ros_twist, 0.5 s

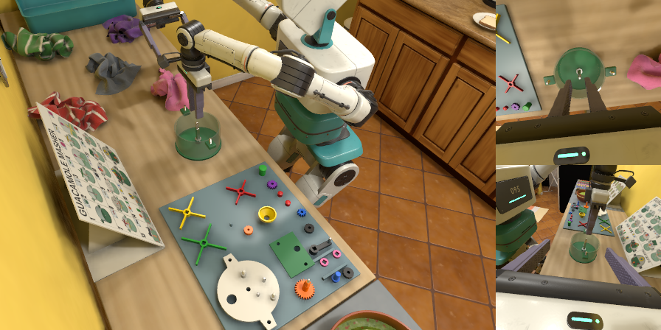R 464 -216 241, -16 89 -43, 98 17 0, 128. L 473 5 154, 0 -1 -100, 17 -99 1, 30. Base. Camera 696 851 893, -29 -59 -75, -92 39 6

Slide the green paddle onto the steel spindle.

right_twist: {linear: {x: 0.000, y: 0.000, z: 0.000}, angular: {x: 0.00, y: 0.00, z: 0.00}}
right_gripper: {position: 0.128}
left_twist: {linear: {x: 0.065, y: 0.244, z: -0.031}, angular: {x: 0.01, y: 0.00, z: 0.00}}
left_gripper: {position: 0.044}
cmd_vel: {linear: {x: 0.000, y: 0.000}, angular: {z: 0.000}}
